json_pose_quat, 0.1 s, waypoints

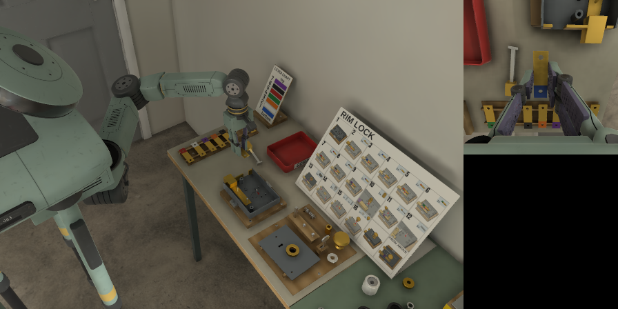R 686 -28 85, -3 -11 -99, -100 9 2, 21. Base. Camera 21 -814 1106, 43 55 -72, 77 -63 -1
{"arm": {"position": [0.686, -0.028, 0.085], "rotation": [0.048, 0.672, -0.738, 0.032], "gripper": 0.021}, "base": [0.000, 0.000, 0.000]}

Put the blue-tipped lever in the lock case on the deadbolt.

{"arm": {"position": [0.616, -0.113, 0.095], "rotation": [0.045, 0.673, -0.737, 0.037], "gripper": 0.012}}
